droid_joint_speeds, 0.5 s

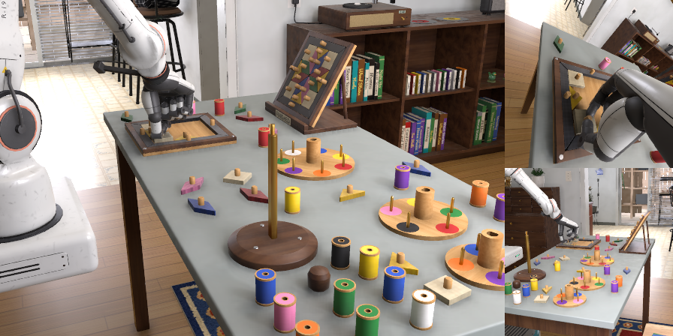R joints -34 5 133 70 17 -95, 433 344 785, 2 4 -100, 55 83 5, 0, tips 25 50 154, 26 78 156, 9 64 89, -14 60 80, -31 60 72. Torso joints 382. Base. Camera 75 -1003 1246, 38 85 -37, 91 -41 -1

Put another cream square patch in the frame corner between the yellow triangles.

[0.00, 0.03, 0.02, 0.20, -0.01, -0.19, 1.00, 0.000, 0.000, 0.000, 0.000, 0.000, 0.000, 0.000, 0.000, 0.000, 0.000, 0.000, 0.000, 0.000, 0.000, 0.000, 0.000, 0.000, 0.000, 0.000]
